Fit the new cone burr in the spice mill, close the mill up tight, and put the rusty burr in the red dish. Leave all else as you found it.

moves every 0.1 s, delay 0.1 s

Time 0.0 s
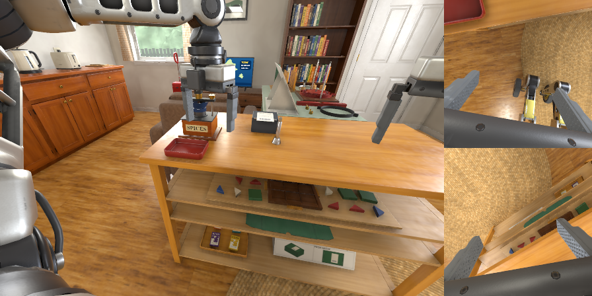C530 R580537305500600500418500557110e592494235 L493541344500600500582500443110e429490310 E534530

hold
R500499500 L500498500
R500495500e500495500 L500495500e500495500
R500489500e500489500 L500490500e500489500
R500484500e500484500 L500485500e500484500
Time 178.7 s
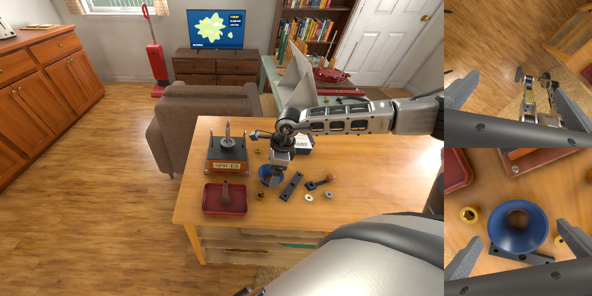C546 R545626338500600500521500598110e602542305 L393535282500600500590500543110e391483210 E473546

R500511499
R500509501
R500505500
hold
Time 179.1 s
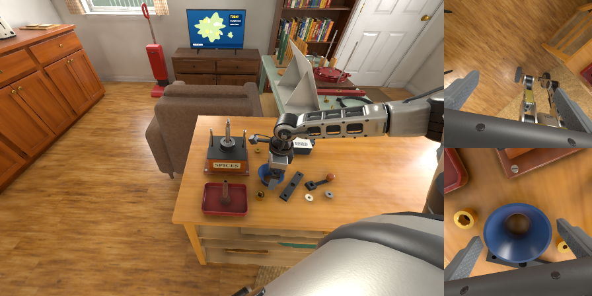C545 R545630338500600500521500598110e601543305 L393535282500600500590500543110e391483210 E473546

hold
R500500500500500500475
hold
hold
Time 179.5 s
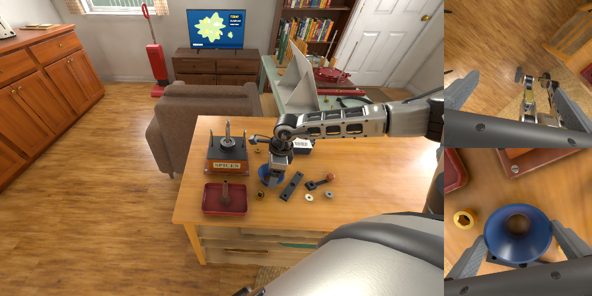C545 R545630338500600500521500598093e601543305 L393535282500600500590500543110e391483210 E473546

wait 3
R500485500
R500468500
R500451500500499500500
R500440500499498500500
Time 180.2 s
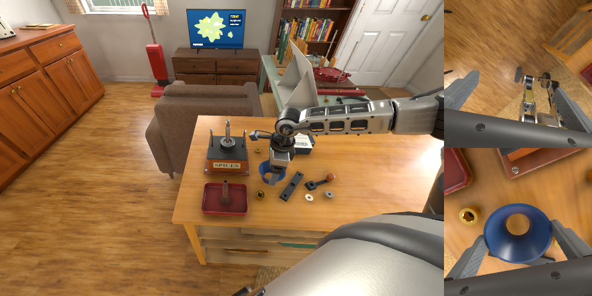C545 R545621338500600500520500598093e604539303 L393535282500600500590500543110e391483210 E473546

R500434500499497500500
R500434500500497500500
R496434502500498500500
R490435506500497500500
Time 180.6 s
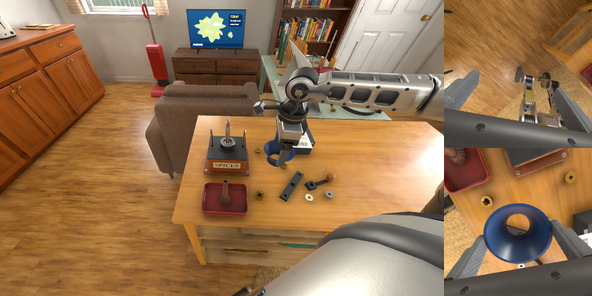C545 R545592338500600501517500599093e606534301 L393535282500600500590500543110e391483210 E473546

R477442513500497500500e478490524
R465452520500497500500e465489534 Le500497500
R454467527500497500500e454491538
R446481531500497500500e447494537
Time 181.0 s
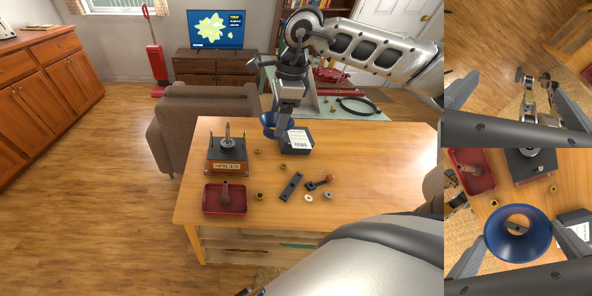C545 R534570345500600500512500599093e593531314 L393536282500600500590500543110e391484210 E473546

R442492533500497500500e441493533
R445501532
R459519524501498500500
R476537514
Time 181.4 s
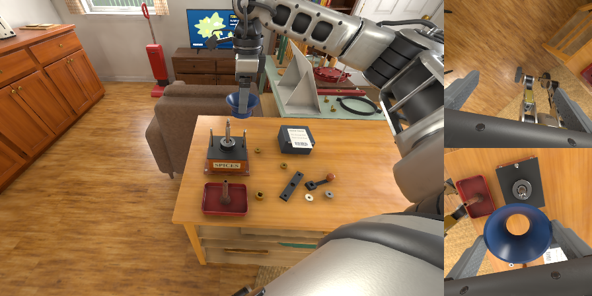C545 R510566359500600499508501600093e570529325 L393535282500600500590500543110e392483210 E473546

R490548507
R498550502
R501546500
R501540500
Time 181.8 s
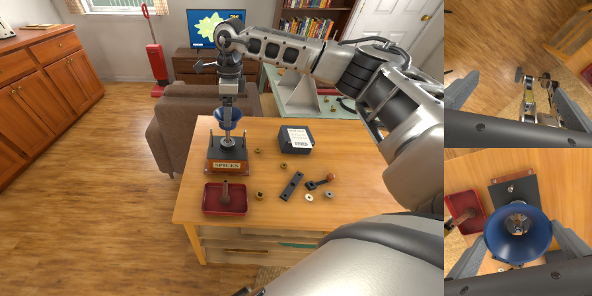C545 R506587361500600500507500600093e569537326 L393535282500600500590500543110e391483210 E473546

R500529500500499500500
R500520500
R500510500
hold
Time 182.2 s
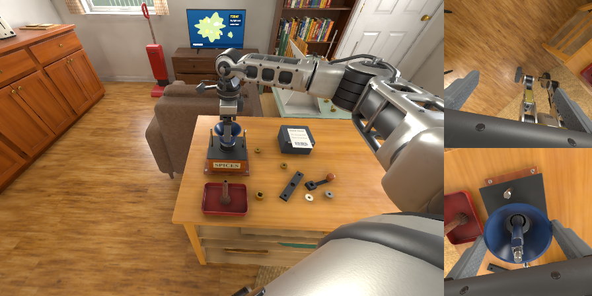C545 R506598361500600500506500600093e568541325 L393535282500600500590500543110e391483210 E473546

hold
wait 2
R501500500
R501502500
R500504500
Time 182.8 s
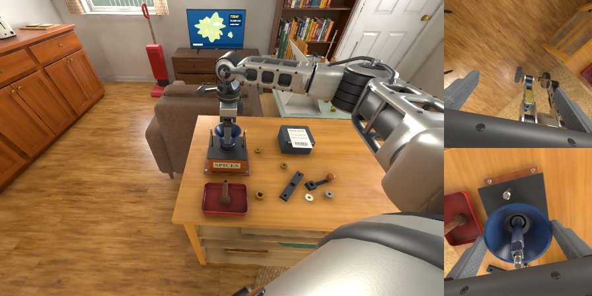C545 R506599361500600500506500600093e569541325 L393535282500600500590500543110e391483210 E473546

R500505500
R500505500
R500505500
hold
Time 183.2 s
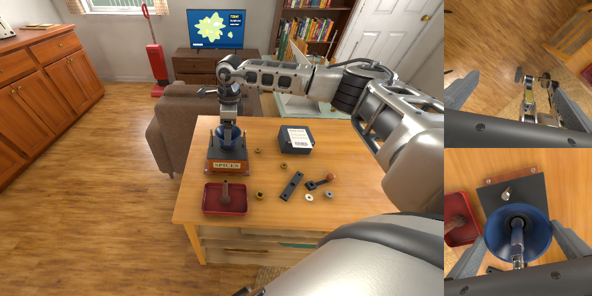C545 R506601362500600500507500600093e568542325 L393535282500600500590500543110e391483210 E473546

R500501499
hold
R500500500
hold
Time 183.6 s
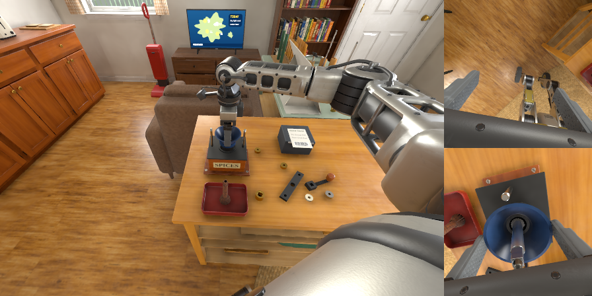C545 R506601362500600500506500600093e568542325 L393535282500600500590500543110e391483210 E473546

R500501500500500500517
hold
hold
hold
R500492500
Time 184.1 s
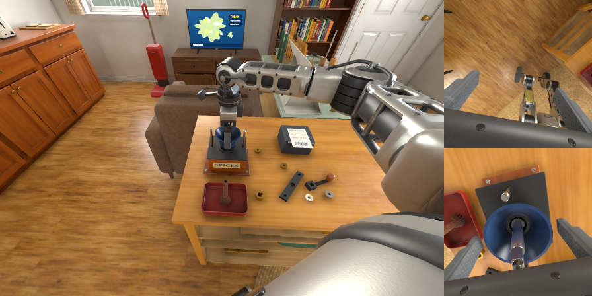C545 R506602361500600500506500600110e568542325 L393535282500600500590500543110e391483210 E473546

R500480500
R500468500
R500461500
R501457500500499500500
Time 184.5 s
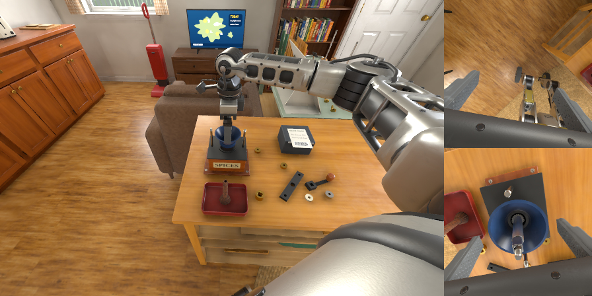C545 R506592361500600500506500600110e569537326 L393535282500600500590500543110e391483210 E473546

R502455499500497500500
R515464492500493500460
R537480482500489500460
R553493475500487500460
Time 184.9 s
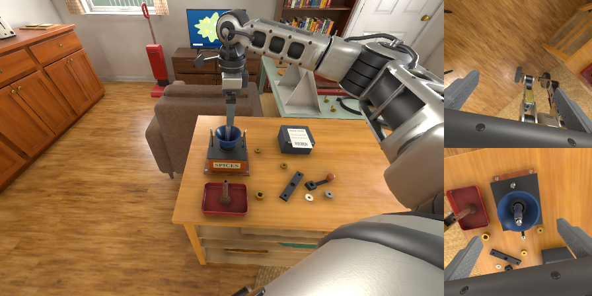C545 R511575359500600501499499600083e577532323 L393535282500600500590500543110e392483210 E473546

R557498473500487500472
R557501472499487500500
R557503472499486499500
R556509472499486499500
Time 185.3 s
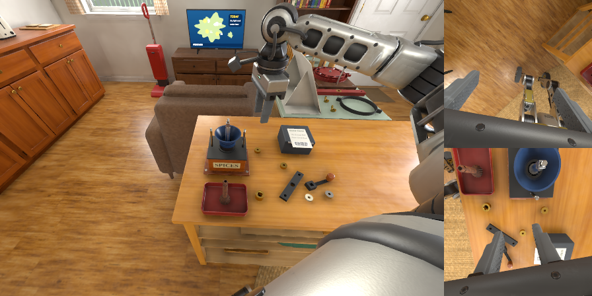C545 R535574347499600501479499598042e599532308 L393535282500600500590500543110e391483210 E473546

R555517473499485500500
R550528476499483500500
R541540480500482500500
R530551486500483500500
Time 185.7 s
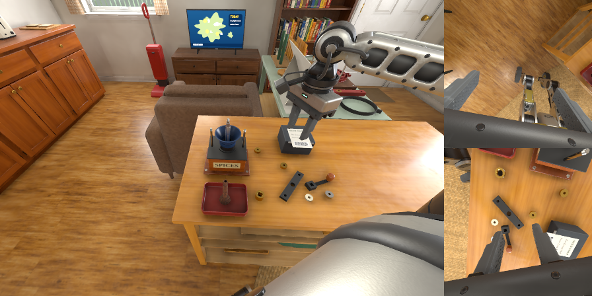C545 R557583336500600500457500590042e614531288 L393535282500600500590500543110e391483210 E473546

R520558491500484499500
R511561495500485499500
R505561498500487500500
R501556499500489500500
